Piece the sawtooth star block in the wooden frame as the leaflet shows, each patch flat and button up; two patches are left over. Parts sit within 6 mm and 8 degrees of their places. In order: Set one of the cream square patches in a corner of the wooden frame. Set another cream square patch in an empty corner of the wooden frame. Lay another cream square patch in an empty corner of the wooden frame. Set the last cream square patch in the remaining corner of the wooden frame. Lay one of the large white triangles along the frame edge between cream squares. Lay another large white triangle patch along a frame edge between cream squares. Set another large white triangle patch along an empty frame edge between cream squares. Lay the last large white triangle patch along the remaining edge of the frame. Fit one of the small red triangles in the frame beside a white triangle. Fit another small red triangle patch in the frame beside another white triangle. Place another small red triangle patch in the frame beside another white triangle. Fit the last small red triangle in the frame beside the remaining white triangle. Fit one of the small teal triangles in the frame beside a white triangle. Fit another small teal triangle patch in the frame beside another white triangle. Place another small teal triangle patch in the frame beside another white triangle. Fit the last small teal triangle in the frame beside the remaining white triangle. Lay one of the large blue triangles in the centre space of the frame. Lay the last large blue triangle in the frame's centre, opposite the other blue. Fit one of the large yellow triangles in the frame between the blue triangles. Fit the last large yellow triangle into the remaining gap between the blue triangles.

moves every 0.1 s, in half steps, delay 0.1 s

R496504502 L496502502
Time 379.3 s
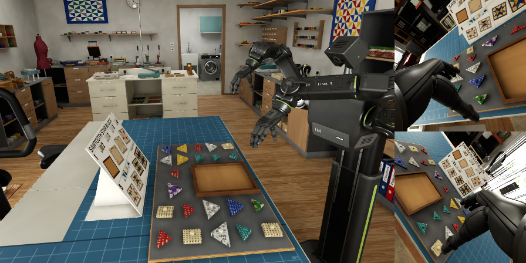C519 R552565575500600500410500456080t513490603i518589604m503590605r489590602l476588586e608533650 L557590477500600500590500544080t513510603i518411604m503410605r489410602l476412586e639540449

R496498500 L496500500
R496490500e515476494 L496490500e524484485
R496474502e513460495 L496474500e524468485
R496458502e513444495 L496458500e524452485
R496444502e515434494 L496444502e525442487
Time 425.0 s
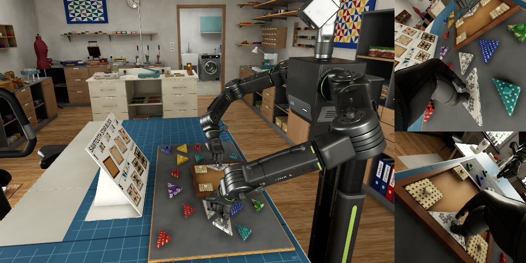C519 R522639533500600500527500404008t512523605i513550606m506538554r491535549l482534544e548573615 L518631429500600500545500411004t513476605i514454606m505463555r492466549l482466545e592556399

R499466525t500489499i499514499m500498504r500500503l500499503 L540486626500496500500
R496468554t500492499i500512499m500498504 L544490633500496500500
R494476589t500496500m500500502r500500503l500500503 L545492634
R492484619m500500505 L546494636503496501500
R492490637 L546496636503496501500
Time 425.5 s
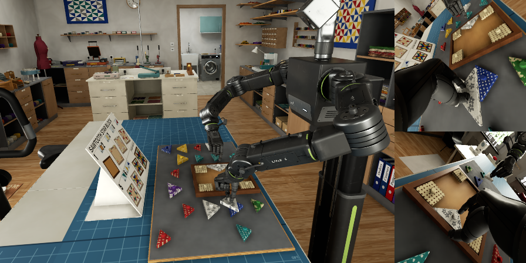C519 R520632544500600500527500404024t512513605i513564605m506537558r492535553l482534548e553569624 L526629456500600499548499412005t513476605i514454606m505462554r491465548l482465544e592554399

R492494644r500500501l500500501 L546498636502496499500
R491498647r500500501 L547500633502496499500
R490504645502498499500 L545502634503494501500
R490514645r500499501l501500501 L545504634
R491522642 L545506634503494501500
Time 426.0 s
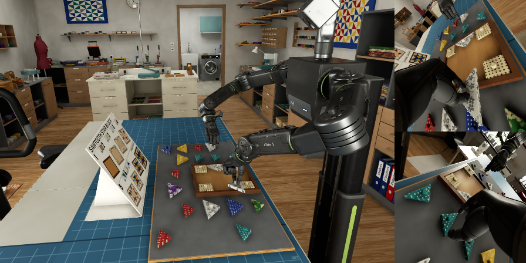C519 R518632570500600499528500404024t512514605i513565605m506536562r492535554l481534549e563565634 L534628480500600499550499413005t513476605i514454606m505462554r491465548l482465544e584555402

R491526640 L544506633
R493528621r500499501l500499500 L543510631501494502500
R496530592 L543514626
R498524557 L537518609
R501516529 L529522582503496501500
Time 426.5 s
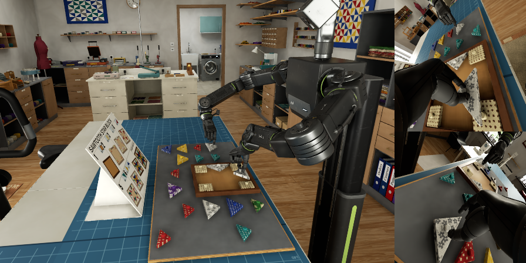C519 R516637595500600499528499404024t512514605i513565605m506536562r492534555l482533550e570564639 L542630506500600499552499415005t513476605i514454606m505462554r491465548l482465544e571567414

L520520551
L513514525
R502502499501500502500 L507508510
hold
hold
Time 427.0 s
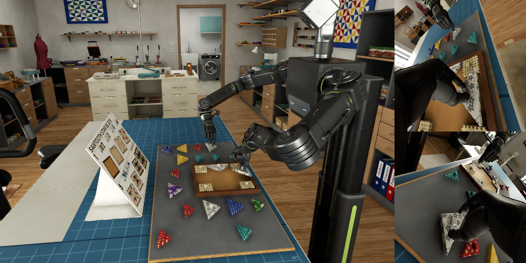C519 R516638597500600500528500404024t512514605i513565605m506536562r492534555l482533550e570564639 L545633515500600500554500416005t513476605i514454606m505462554r491465548l482465544e567575422

hold
hold
R503502496t500506499i500496500 L503504496
R502506495 L500508496503500501500
R502510495t500505500i500496500 L500512496
R502514495502498499500t500504500i500496500 L500514496
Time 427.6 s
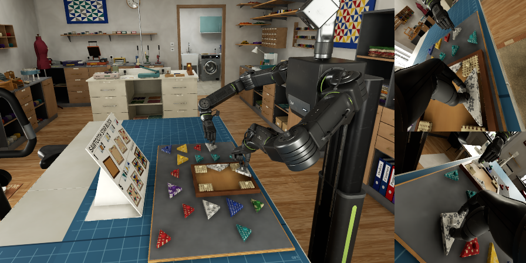C519 R516639597500600500528500404018t512518604i513561605m506536562r492534555l482533550e570565639 L545634515500600501554501416005t513476605i514454606m505462554r491465548l482465544e567576422

R501514497i500496500 L501514497
R502514499t500504500i500496500 L501514497
R502512499500500500500t500504500i500496500 L501516497
Rt500504500i500496500 L502516499
Rt500504500i500496500 L502516499
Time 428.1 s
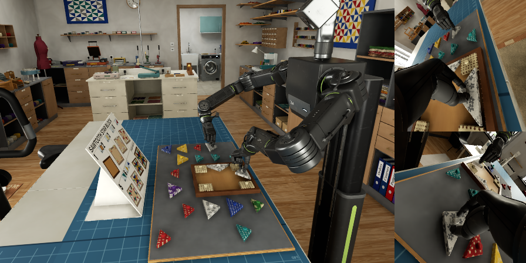C519 R516641597500600500529500404010t513523604i513556605m506536562r492534555l482533550e569566638 L544636515500600501554501416005t513476605i514454606m505462554r491465548l482465544e568577422

Rt500504500i500496500 L502514499
Rt500504500i500495500 L504514498
Rt500504500i501495500 L505514497
Rt500502500i501495500 L506512499
Rt500503499i500497499
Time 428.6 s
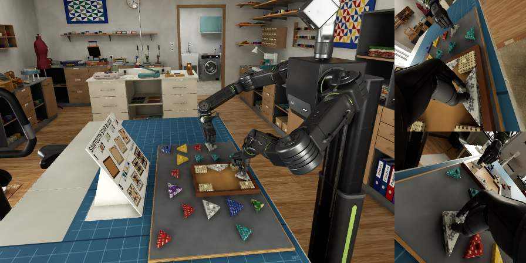C519 R516641597500600500529500404004t513527605i513551606m506536562r492534555l482533550e569566638 L545639515500600501554501416005t513476605i514454606m505462554r491465548l482465544e569579422

Rt501507497i501492497m500500498r500500498l501501499
Rm500500497l501500498 L502504499
Rt500508498i501492498r500500497
Ri501492498m500500497l500500498
Rm500500497r500500498l500500498
R502488499r500500498 L502502499t500495499i500505499
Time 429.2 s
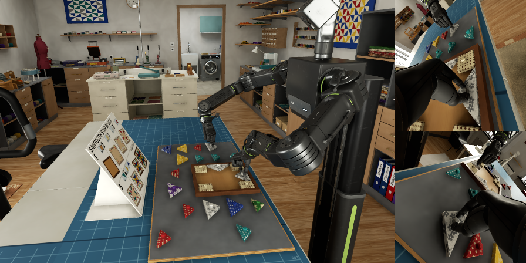C519 R516641597500600500529500404003t513528604i513550605m506536559r492533553l482533547e569566638 L545640515500600501554501416005t513476605i514454606m505462554r491465548l482465544e569579422

R502462499m500500497r500500498l500500498 L502500499t500501500i500501500
R502442490 Li500499500
R500440473 L502498499t500502500i500498500
R494450445500502500500t501508498m500501499r500501498l500501499 L503492496t500502500i500497500
R487466410 L503480496t500502500i499496500
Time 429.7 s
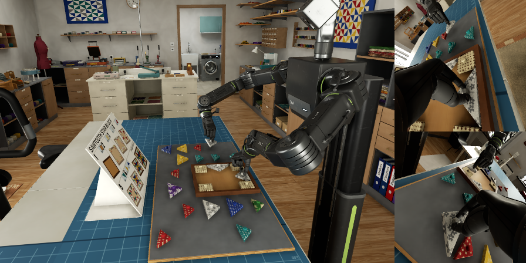C519 R515632594500600500528500404003t512528604i513550606m506537555r492533550l482533545e570563639 L545639515500600501554501416008t512479605i514454606m505462554r491465548l482465544e569579422

R483478380500504500500 L497470490501502502500t501507499i499485498m500501503r500500502l500500501
R480486362 L488464477501506502500t501511499i499479498m500501506r500501504l501502503
R481490354498504501500 L474468450500514500500t500509499i499483498m500502504r500501503
R480492353498504501500r500501499l500501499 L456474419499524498500t500504500i500491500m500501503l500501502
R479494351498504501500 L441482395499532498500t500499500m500500504r500500502l500500501
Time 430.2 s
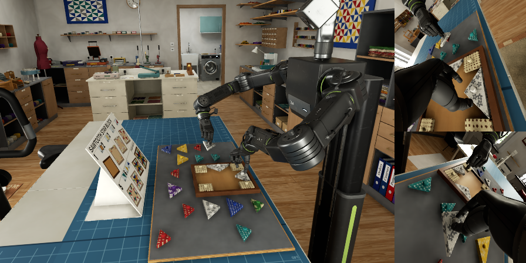C519 R512629571500600501526501404003t513528605i513550606m506537555r492534549l482534544e563566634 L542633511499600501550501413026t513489604i512435605m505464559r491466552l482467547e569574419

R481496350500504500500 L428486379500538500500t500497500l500500501
R481500350500504500500 L422490372501538502500i500501500l500500501
R479502351498506501500 L418494369501538502500r500500502l500500501
R480504353 L419500371501540502500l500500501
R480508353499504503500 L423510373500542500500r500500502l500500501
